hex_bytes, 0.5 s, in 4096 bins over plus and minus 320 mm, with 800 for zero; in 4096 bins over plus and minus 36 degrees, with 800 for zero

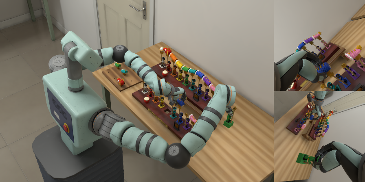R 376 1019 991, 49 87 -8, -10 15 98, 12, tips 13 28 103, 20 51 104, 5 53 105. L 201 1187 1240, 15 98 11, -78 19 -59, 19, tips 12 -22 104, 20 -54 105, 5 -54 105. Base. Camera 1381, -1 67 74, 100 2 0

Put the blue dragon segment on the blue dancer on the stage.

800800800800800800FEC80080080080080080080080080080380B8427F57FB801F2B800800800800800800800800800800800800
